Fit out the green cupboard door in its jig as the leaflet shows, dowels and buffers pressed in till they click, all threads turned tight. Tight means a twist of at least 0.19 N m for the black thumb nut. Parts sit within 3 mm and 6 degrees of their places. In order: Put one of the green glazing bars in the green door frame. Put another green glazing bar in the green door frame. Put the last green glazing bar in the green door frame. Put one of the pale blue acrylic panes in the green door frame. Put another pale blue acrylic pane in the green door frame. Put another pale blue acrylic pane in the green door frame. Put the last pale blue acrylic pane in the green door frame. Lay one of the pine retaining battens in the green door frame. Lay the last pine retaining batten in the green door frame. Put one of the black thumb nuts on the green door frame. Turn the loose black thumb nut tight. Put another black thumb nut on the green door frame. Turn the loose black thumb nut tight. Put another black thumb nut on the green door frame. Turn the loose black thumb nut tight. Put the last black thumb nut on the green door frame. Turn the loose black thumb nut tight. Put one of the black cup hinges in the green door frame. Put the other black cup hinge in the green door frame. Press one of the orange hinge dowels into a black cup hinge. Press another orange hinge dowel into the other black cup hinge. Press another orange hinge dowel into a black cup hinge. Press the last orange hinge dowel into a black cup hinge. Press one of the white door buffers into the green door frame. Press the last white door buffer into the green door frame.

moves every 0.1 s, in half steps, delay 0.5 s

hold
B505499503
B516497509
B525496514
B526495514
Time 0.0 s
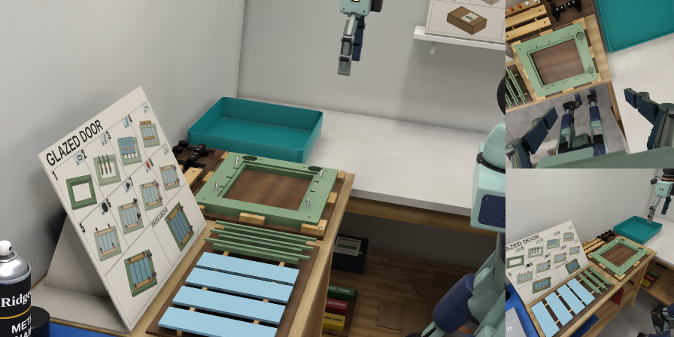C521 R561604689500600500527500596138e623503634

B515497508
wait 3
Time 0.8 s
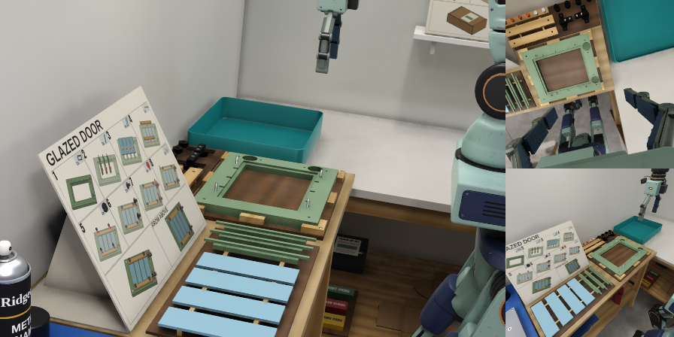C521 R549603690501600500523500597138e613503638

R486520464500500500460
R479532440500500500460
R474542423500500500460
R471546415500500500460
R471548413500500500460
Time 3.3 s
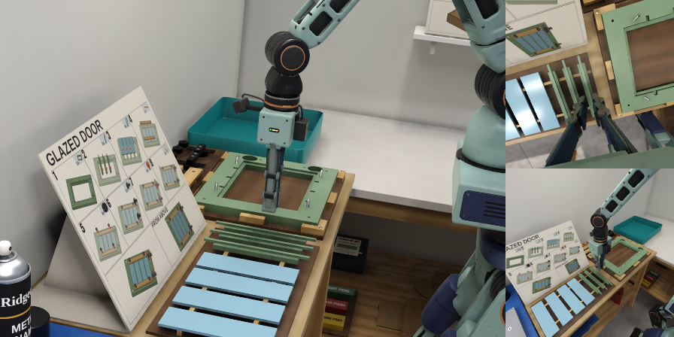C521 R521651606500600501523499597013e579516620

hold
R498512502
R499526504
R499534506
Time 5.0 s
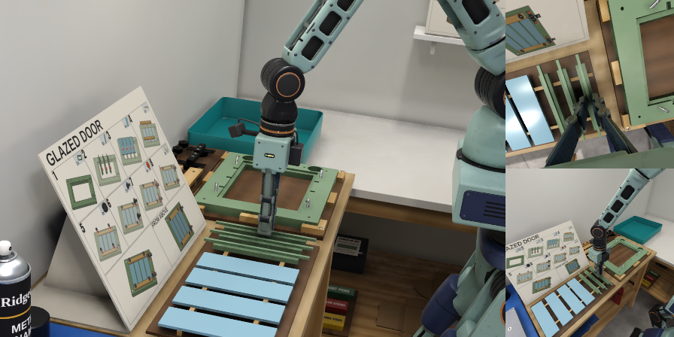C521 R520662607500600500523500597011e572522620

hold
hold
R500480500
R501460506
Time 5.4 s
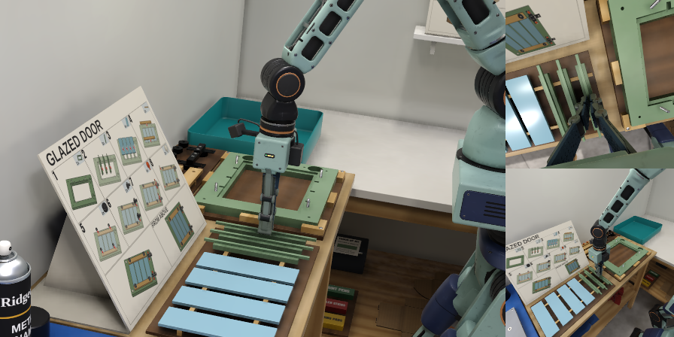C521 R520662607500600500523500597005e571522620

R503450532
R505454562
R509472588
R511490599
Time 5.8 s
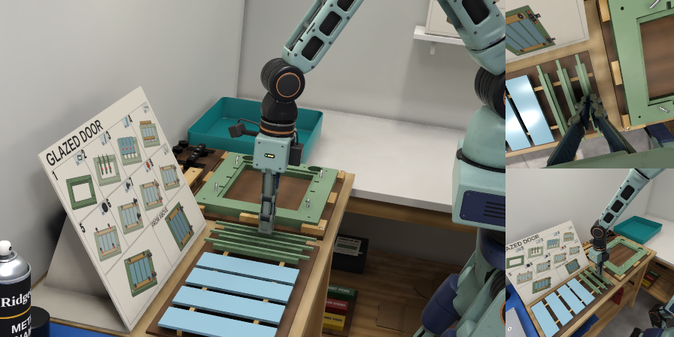C521 R520662607500600500523500597005e571522620

R509500602
R510500604
R510500604
R510500604
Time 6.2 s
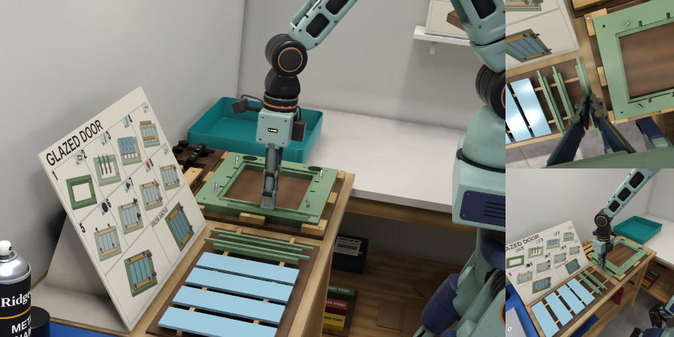C521 R521652616500600500523500597005e578517624

R510500604
R509500602
R509500602
R509502602
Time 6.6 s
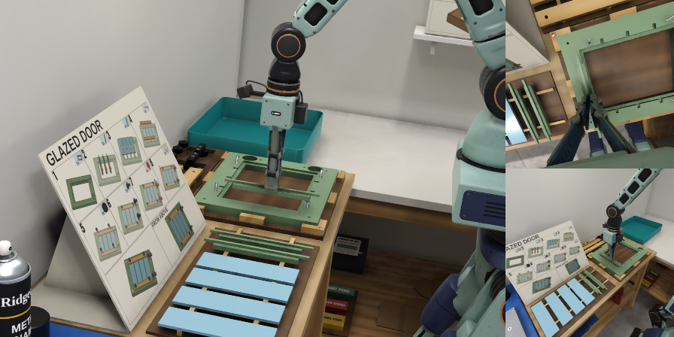C521 R523652639500600500523500597005e581515634

R508508590502502500500
R507516574
R505526548
R504534526
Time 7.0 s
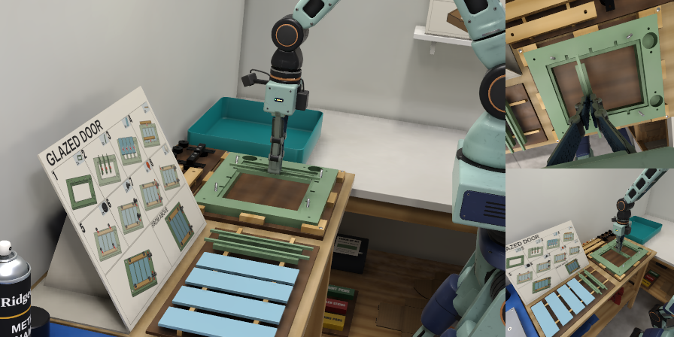C521 R525652662500600499523501597005e582516644

R501524508
R500510502
R500502498
R500502498
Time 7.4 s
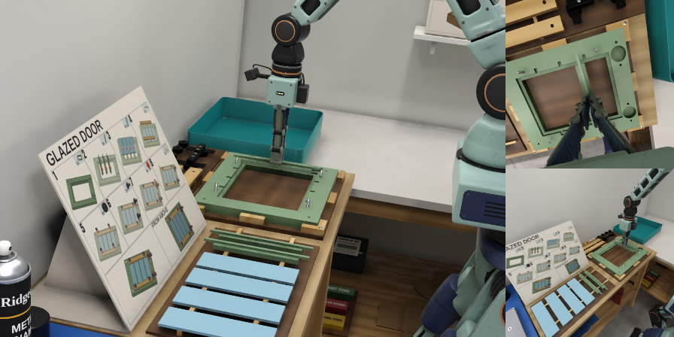C521 R527654680500600500524500597005e581519653

hold
hold
hold
hold
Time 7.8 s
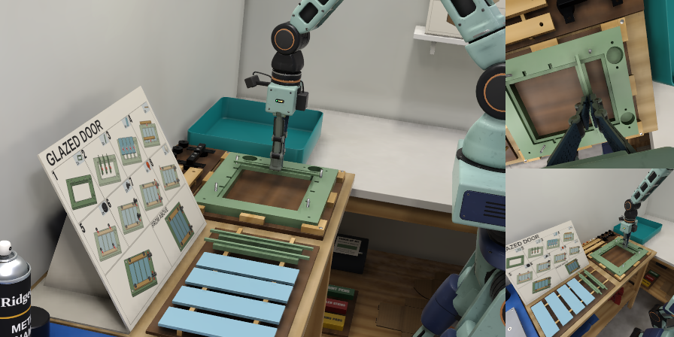C521 R527658682500600500524500597005e579522656

hold
R500506500
R500510498
R500512498
R500512498
R500512500
R500512500
hold
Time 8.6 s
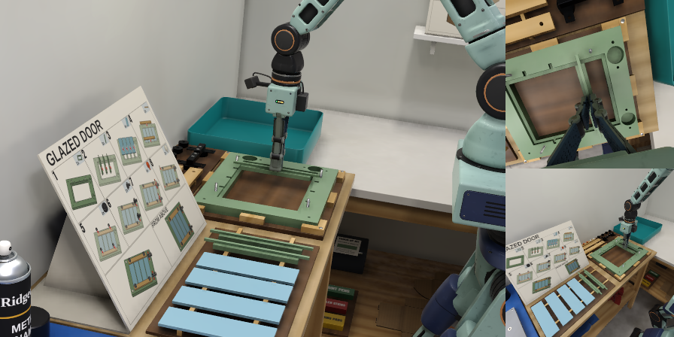C521 R527659682500600500524500597005e578522656

hold
hold
R500500500500498500510
R500500500500498500507
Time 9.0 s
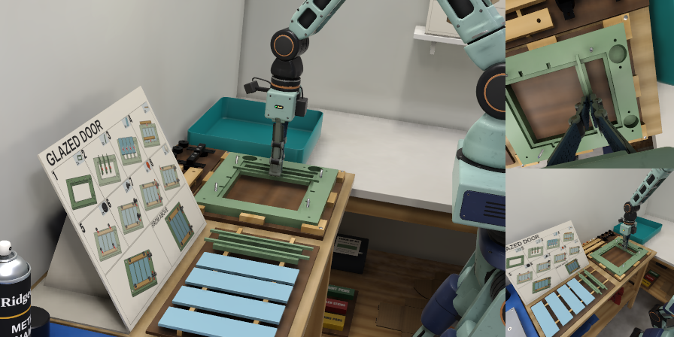C521 R527662681500600500524500597005e577524657

hold
hold
hold
hold
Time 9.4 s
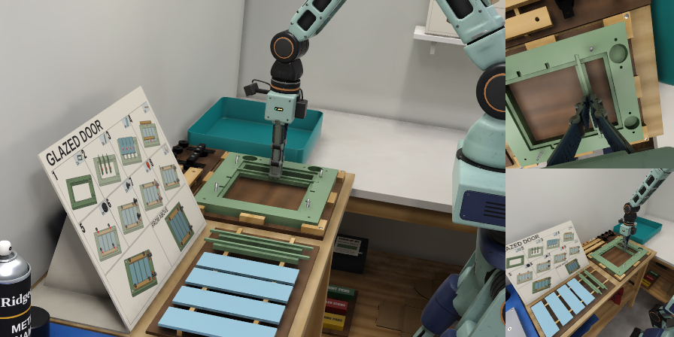C521 R527663681500600500523500597005e577524657

R500480500
R499460492
R496456460
R493468424
R489484403
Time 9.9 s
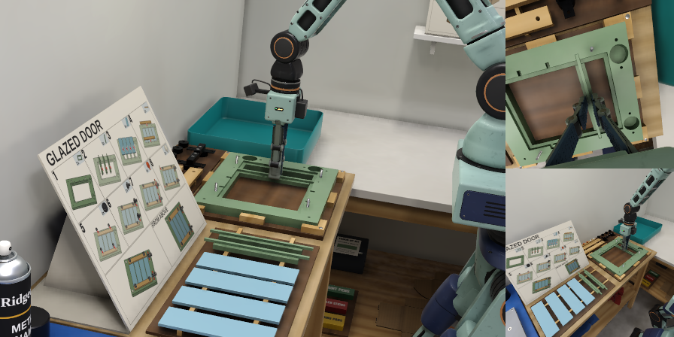C521 R527663681500600500523500597013e577524657

R488496395
R488500393
R488500393
R488500395498500500500
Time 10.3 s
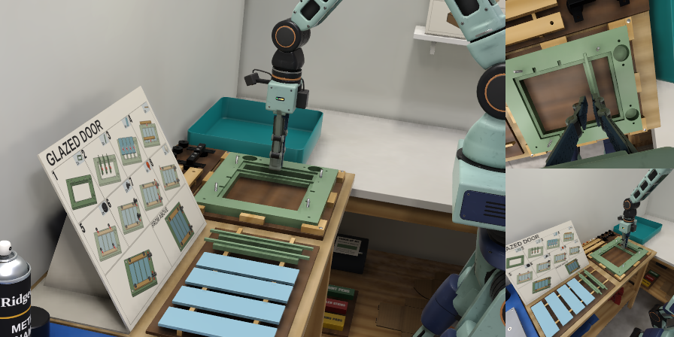C521 R527655676500600500523500597013e580520653

R488500395
R488500395
R488500393
R488502393
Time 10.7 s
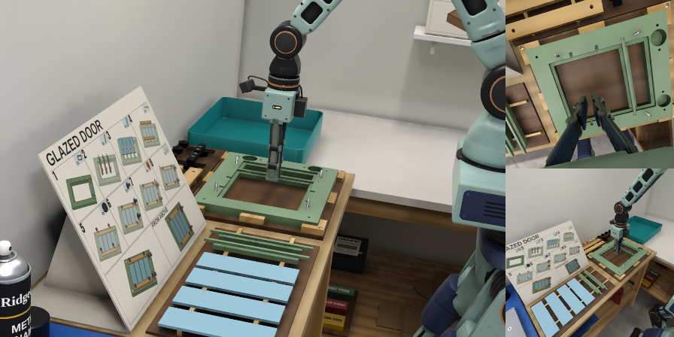C521 R524654652500600501523499597013e580517642

R488502393
R488500397498500500500
R490502404
R493510426
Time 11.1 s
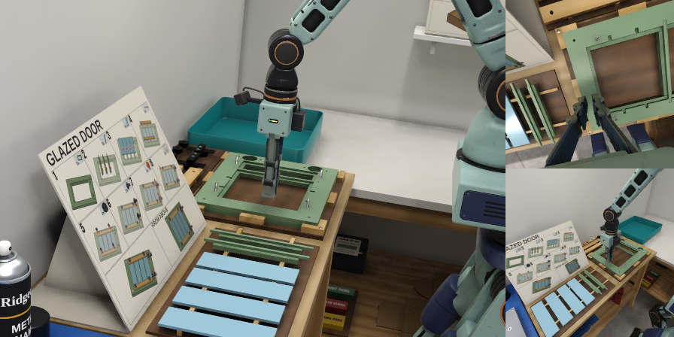C521 R522654629500600501523499597013e578517631

R495520452
R497516480
R497506494
hold
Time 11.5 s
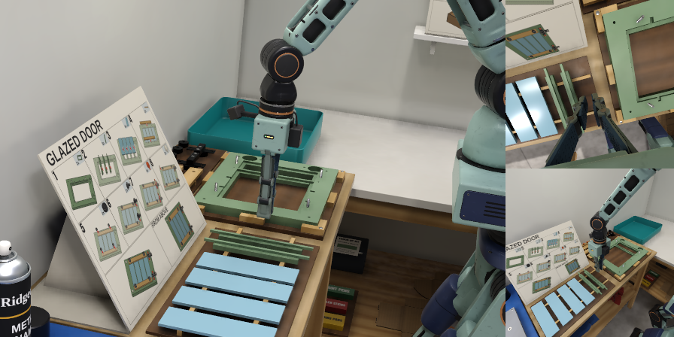C521 R519654606500600500523500597013e576518620

hold
hold
hold
hold
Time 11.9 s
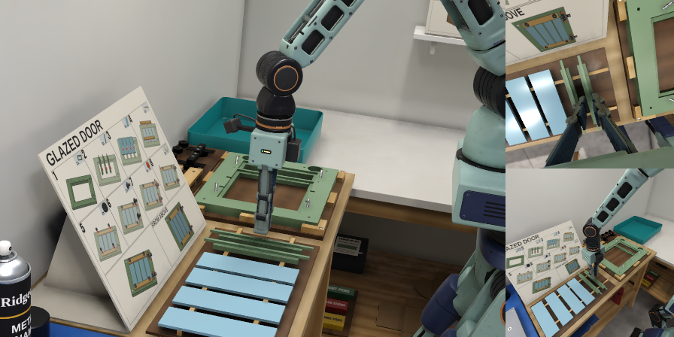C521 R518657597500600500523500597013e573521615

R500510502
R500520502
R500522502
R500518500
R502512500
R500506500
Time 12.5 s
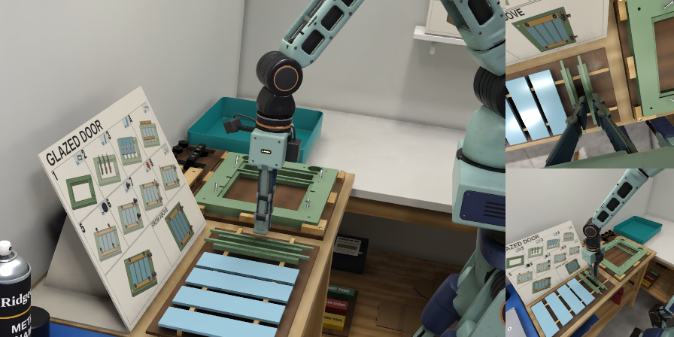C521 R518657597500600500523500597013e573521615

hold
hold
R500500500500500500487
hold
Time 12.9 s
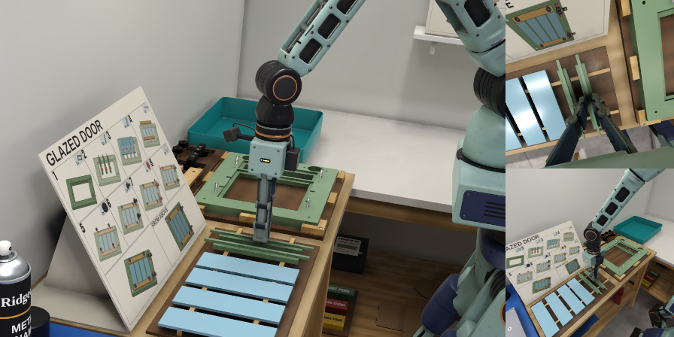C521 R518662597500600500523500597013e571523614

hold
hold
hold
hold
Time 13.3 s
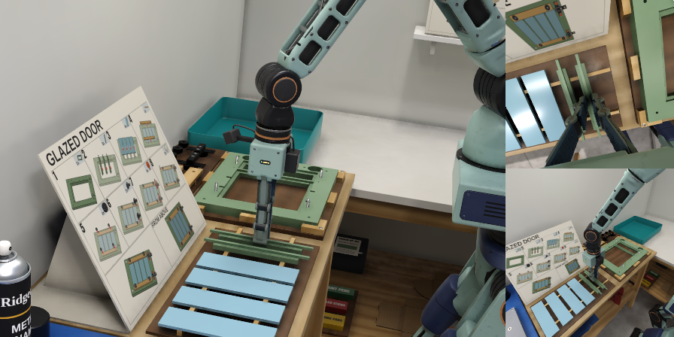C521 R518662597500600500523500597013e570524614

hold
hold
R500478502
R501456508
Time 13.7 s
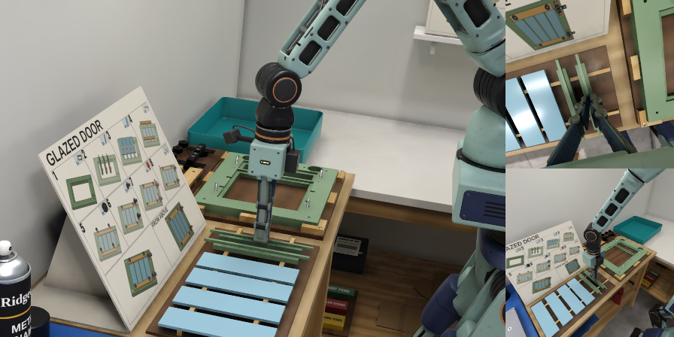C521 R518662597500600500523500597005e570524614

R504450538
R505456572
R508474596
R510492606
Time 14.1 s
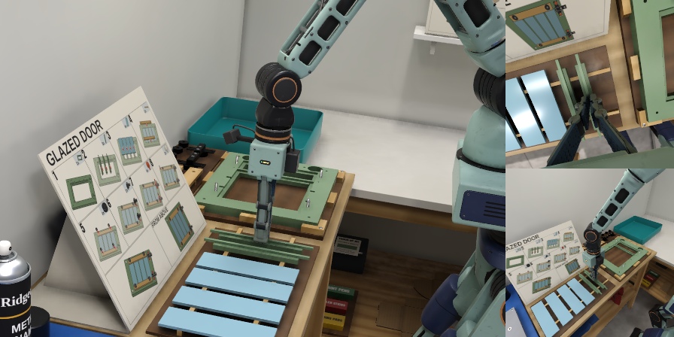C521 R518662597500600500523500597005e570524614

R511500610
R509500610
R509500610
R509500612
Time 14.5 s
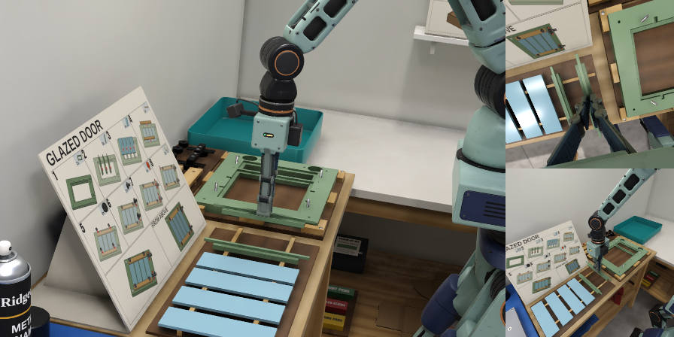C521 R519652608500600500523501597005e577518620

R509500610
R510502608
R509506598
R507512584
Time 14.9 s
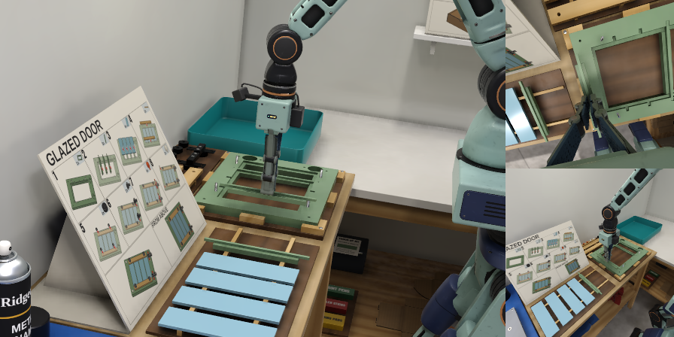C521 R521651632500600499523501597005e579516631

R504526556
R502536528
R500526510
R500510502
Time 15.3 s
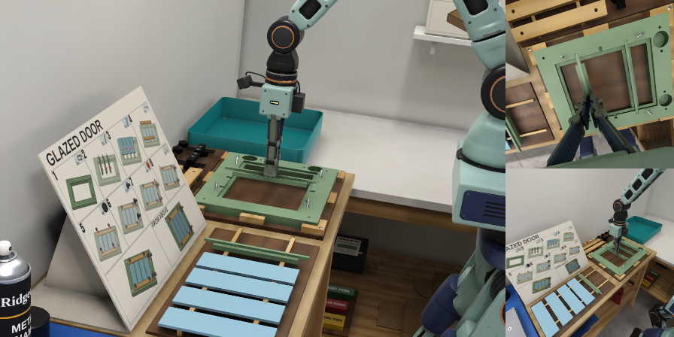C521 R523652656500600499523501597005e581516641

R500502498
R500502498
hold
hold
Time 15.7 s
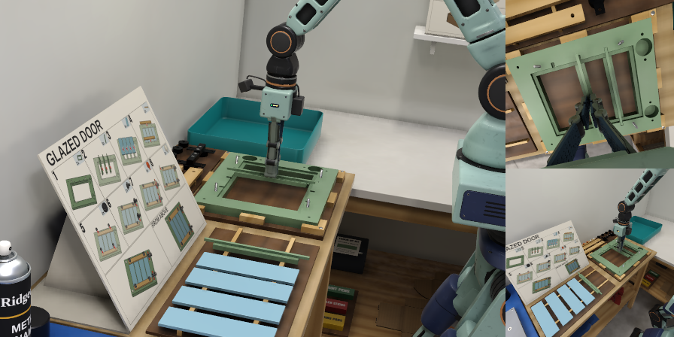C521 R524658667500600499523501597005e578520648

hold
hold
hold
R500506500
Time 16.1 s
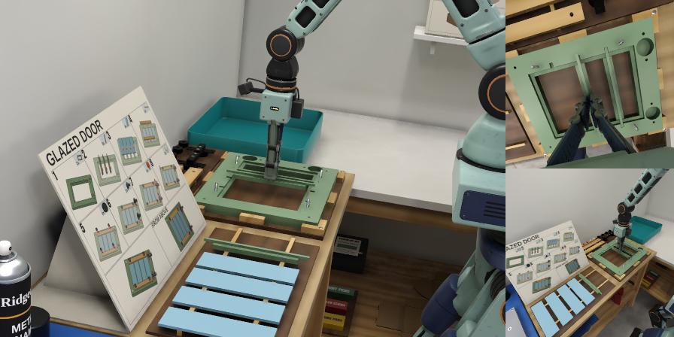C521 R524659667500600500523500597005e577521649

R502512500
R500514500
R500512500
R500512500
R500510500
R500506500
hold
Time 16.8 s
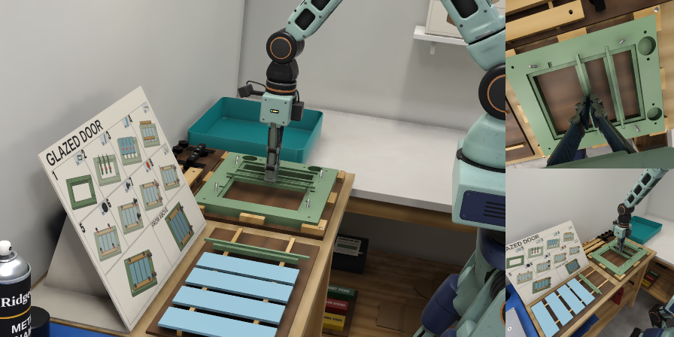C521 R524660667500600499523501597005e576521649

hold
R500500500500500500510
R500500500500500500507
hold
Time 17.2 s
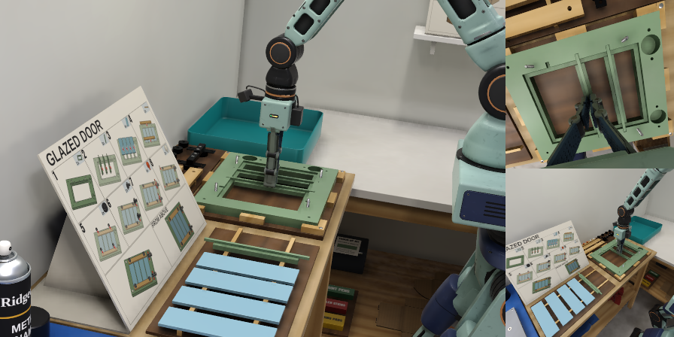C521 R524663667500600499523500597005e575523649

hold
hold
hold
R500480500
R499462494
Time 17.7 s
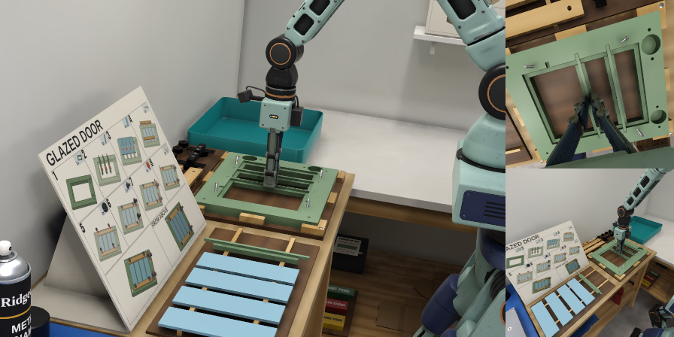C521 R524663667500600500523500597014e574523649

R497458464
R494466432
R491482410
R489494401
R489500399
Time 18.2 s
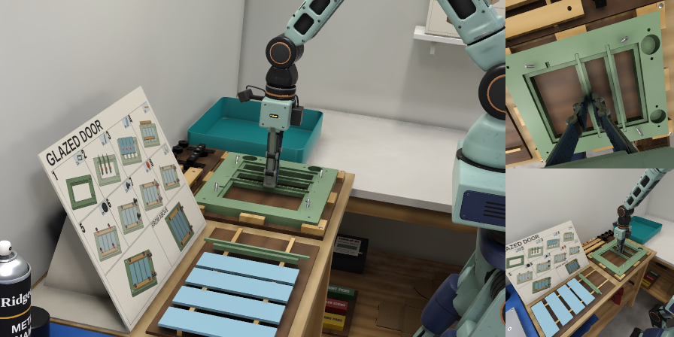C521 R524661667500600499523500597013e575522649

R489502399
R489502399
R489500399
R489500399
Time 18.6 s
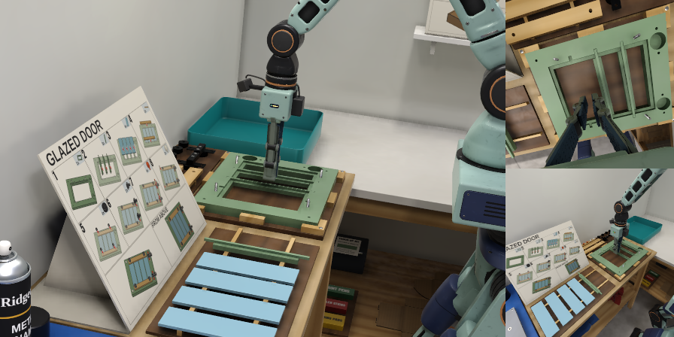C521 R523654654500600500523500597013e579517641

R491500398
R490500396
R489500399
R487500401
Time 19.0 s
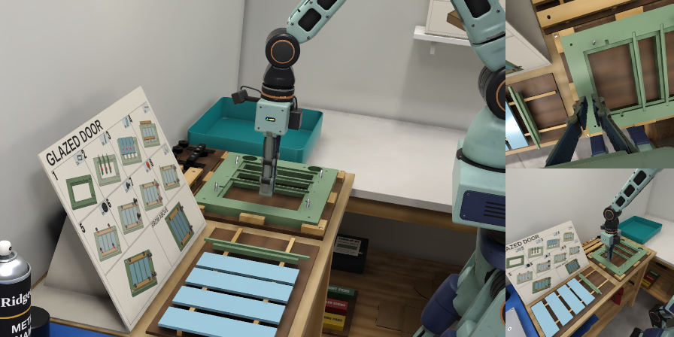C521 R520654631500600500523500597013e577517631

R491502410
R494510434
R496520460
R497516482
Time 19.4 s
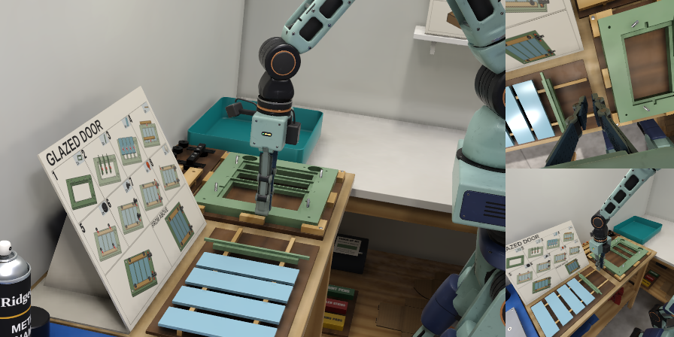C521 R518654609500600500523500597013e576519620

hold
R500502500
hold
hold
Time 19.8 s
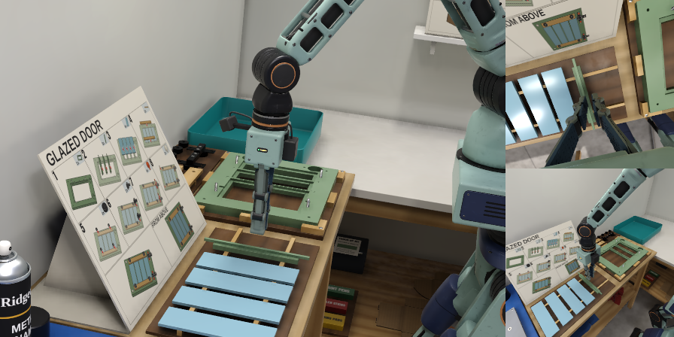C521 R516655590501600501523499597013e573522611

hold
hold
R500510500
R500520500
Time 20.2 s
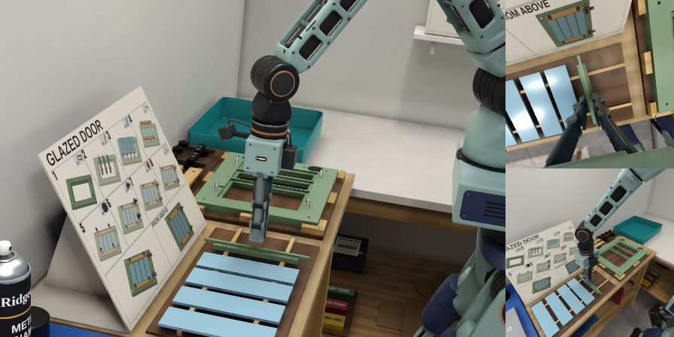C521 R516657587500600500523500597013e572523609

R500522500
R500518500
R500512500
R500506500
hold
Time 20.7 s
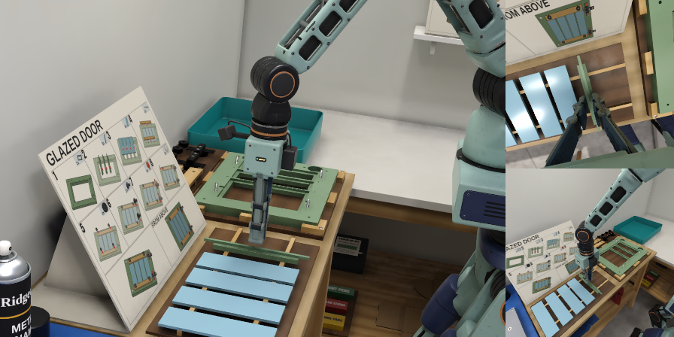C521 R516658587500600500523500597013e572524609

R500500500500500500487
hold
hold
hold
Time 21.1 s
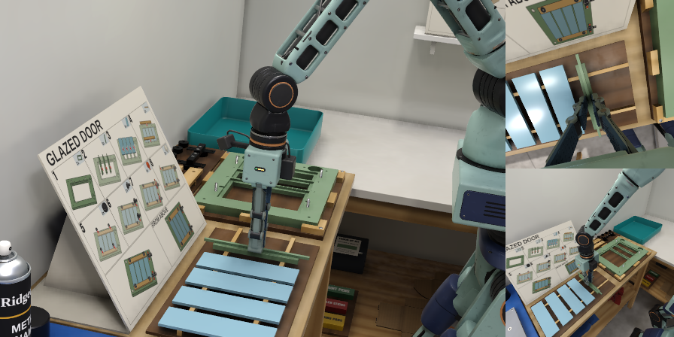C521 R516662587500600500523500597013e569526609

hold
hold
hold
hold
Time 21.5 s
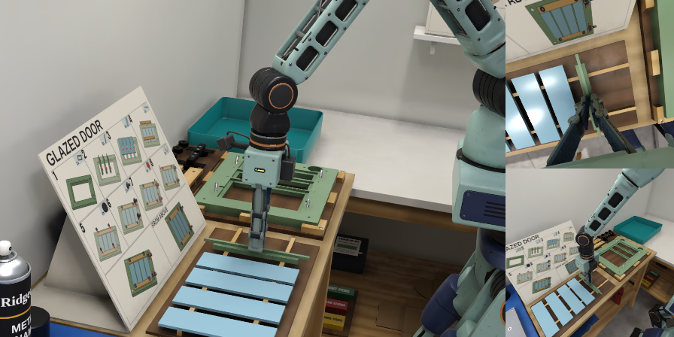C521 R516662587500600500523500597006e569526609

R500480500
R501460506
R503450534
R506454564
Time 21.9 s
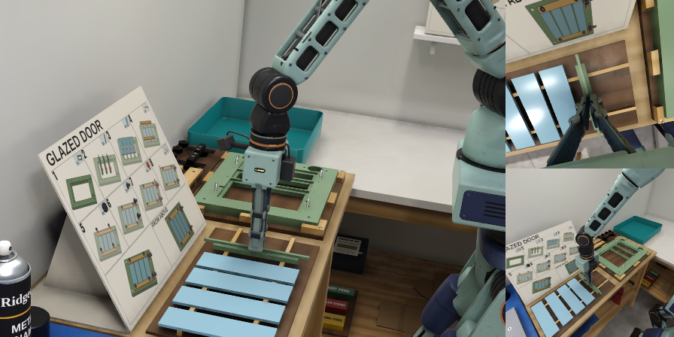C521 R516662587500600500523500597005e569526609

R505470588
R507490600
R508500604
R506500606
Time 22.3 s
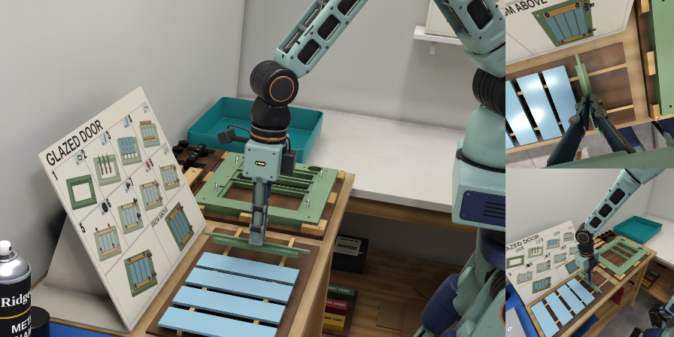C521 R516658588500600500523500597005e572524610

R508500606
R508500604
R508500604
R507500602
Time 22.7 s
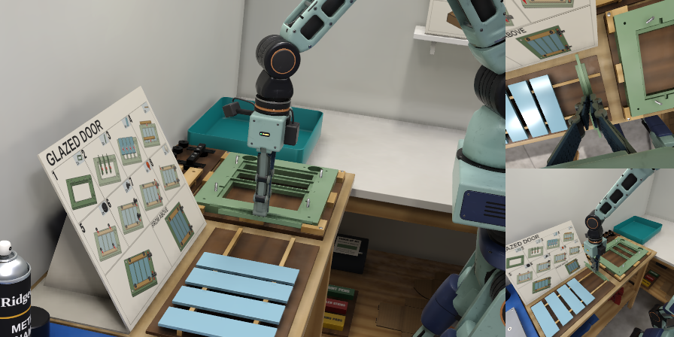C521 R517651605500600499523500597005e577518619

R508506590
R505514576
R504528550
R502536524
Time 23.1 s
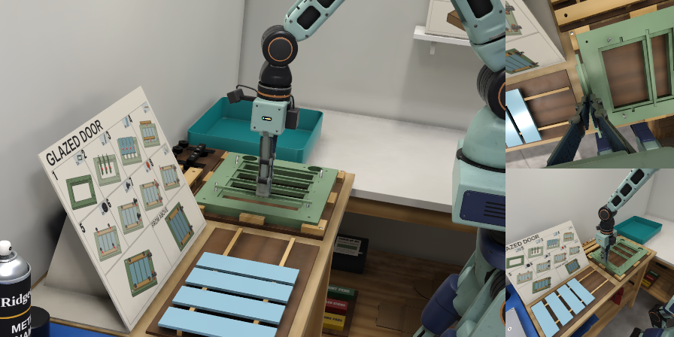C521 R519651629500600499523501597005e578517630

R501526508
R500510502
hold
R500500500
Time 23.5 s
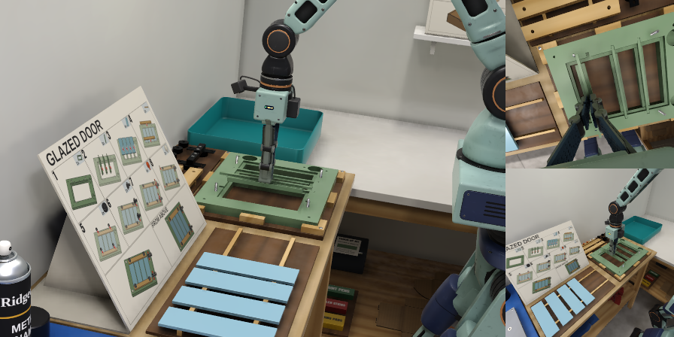C521 R520653649500600499523501597005e578518639

hold
R500500500
hold
hold
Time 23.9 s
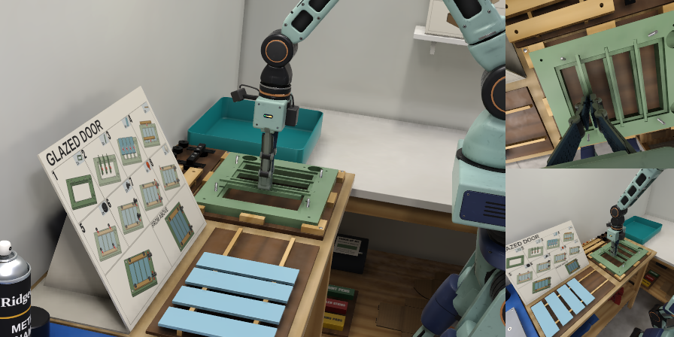C521 R520658652500600500523500597005e575520641

hold
R500506500
R500512500500502500500
R500514500
R500514500
R500514500
R500512500
hold
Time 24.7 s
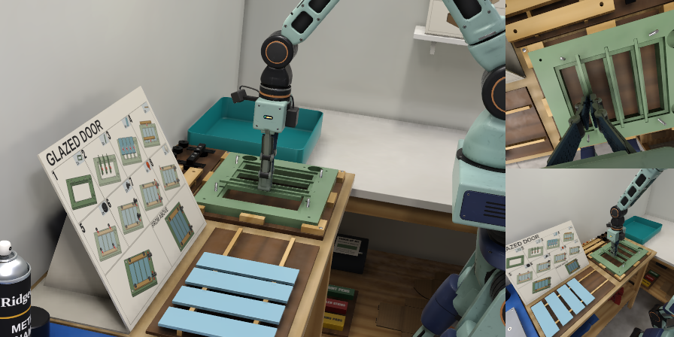C521 R520659652500600500523500597005e575520641

hold
hold
R500500500500500500510
R500500500500500500507
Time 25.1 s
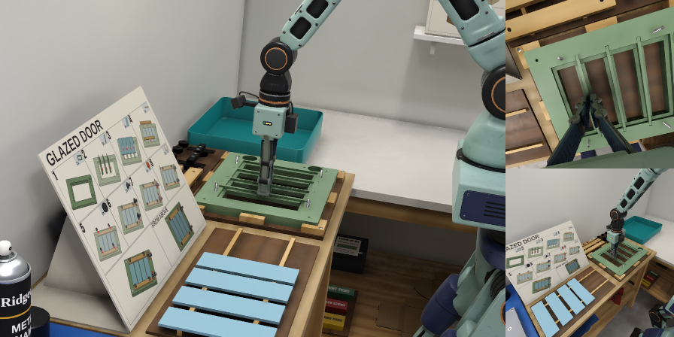C521 R520662652500600500524500597005e573522641

hold
hold
hold
hold
R500478500
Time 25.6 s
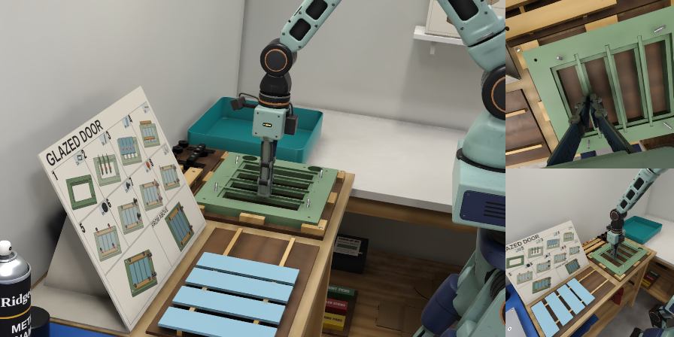C521 R520663652500600500524500597008e572522641

R499458492500500500529
R494458458
R488470423500500500540
R485484403500500500537
R484496397
R484500395
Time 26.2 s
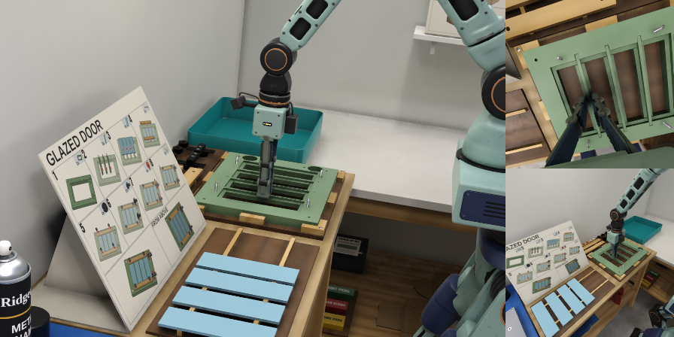C521 R520661652500600500524500597013e573522641

R484500393500498498500
R482500394e486512460
R482502394
R484500393
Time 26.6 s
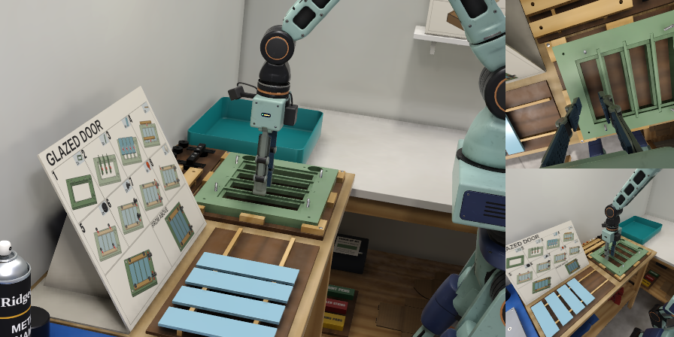C521 R518654638500600500524500597048e576518633

R484500391
R484500393
R484500393
R484500393498498502500
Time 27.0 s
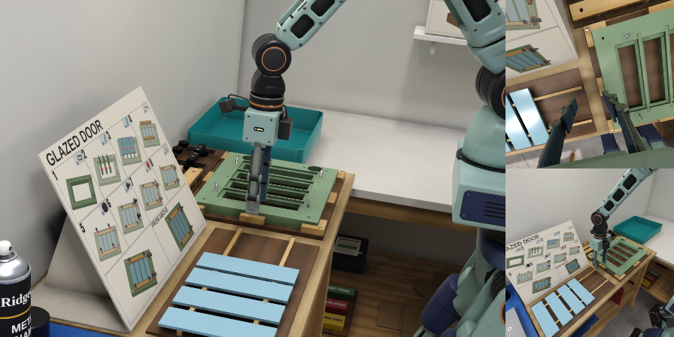C521 R515654614501600500523500597059e574520623

R484502393
R482500394
R484500393
R484500393
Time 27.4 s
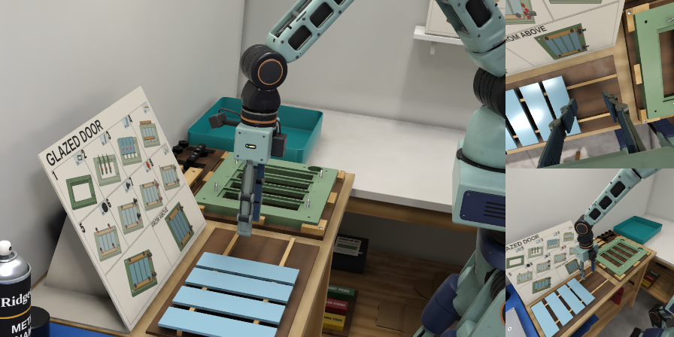C521 R511654591501600500523499597059e571524612

R484502393
R484500393498498500500
R484500395
R485502401
